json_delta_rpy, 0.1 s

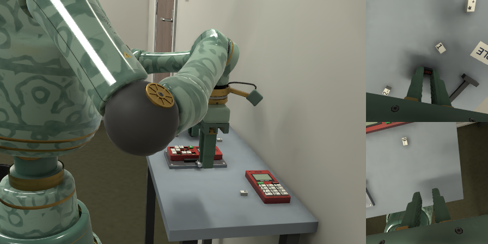R 358 -208 879, 1 -1 -100, 1 -100 1, 20. L 421 188 797, 0 0 -100, -26 96 0, 14. Base. Camera 160 -924 1196, 19 93 -31, 98 -18 6

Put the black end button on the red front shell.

{"left": {"position": {"x": -0.4, "y": 0.4, "z": 7.3}, "grip": 0.08}}
